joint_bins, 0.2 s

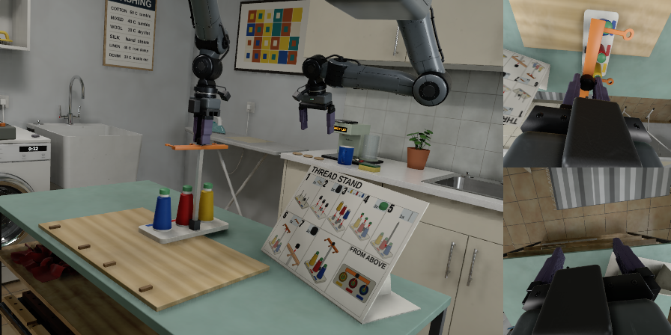R joints -29 16 7 128 2 -103 97, 260 -384 1158, -4 -29 -96, -99 13 0, 94. L joints 84 -4 -130 72 -51 5 -118, 463 -7 1107, 0 0 -100, 95 -31 0, 27. Torso joints 784. Base. Camera -309 1013 1280, 49 -85 -19, -85 -52 10

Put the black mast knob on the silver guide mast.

128 128 128 128 128 128 128 254 128 128 128 128 128 128 128 102 128 128 128 128
